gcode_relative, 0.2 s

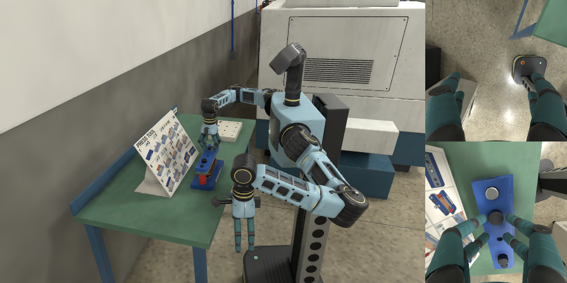R 398 -175 1003, 4 9 -100, -92 39 0, 30, tips 18 -23 131, 19 23 131, -19 19 130, -19 -20 130. L 299 481 1081, 0 0 -100, 0 -100 0, 112, tips 19 66 131, 19 -66 131, -19 -66 131, -19 66 131. Base. Camera 379 1137 1738, 0 -88 -47, -100 1 -3

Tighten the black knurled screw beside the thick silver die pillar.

T1 G91 G1 X-7.7 Y0.2 Z-0.5 A0.1 B-0.2 C24.9 S29.6
T1 M100 (middle) 0.0 1.3 0.3
T1 M100 (ring) 0.0 -1.1 0.2
